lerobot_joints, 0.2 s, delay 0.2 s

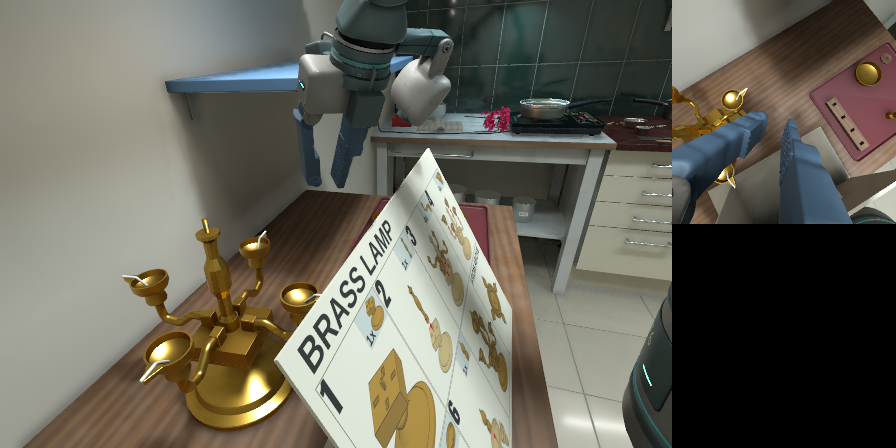R joints -23 19 111 -28 35 -102, 569 153 254, 37 -13 -92, -55 -83 -10, 22. Torso joints 253. Base. Camera 300 524 412, 53 -72 -45, -82 -57 -5
{"j1.pos": -22.6, "j2.pos": 19.4, "j3.pos": 111.4, "j4.pos": -27.6, "j5.pos": 34.8, "j6.pos": -101.9, "grip.pos": 24, "t1.pos": 252.8, "forward.pos": 0.0, "left.pos": 0.0, "turn_left.pos": 0.0}

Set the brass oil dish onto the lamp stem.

{"j1.pos": -13.9, "j2.pos": 7.3, "j3.pos": 121.1, "j4.pos": -23.3, "j5.pos": 32.4, "j6.pos": -105.1, "grip.pos": 24, "t1.pos": 252.8, "forward.pos": 0.0, "left.pos": 0.2, "turn_left.pos": 0.0}
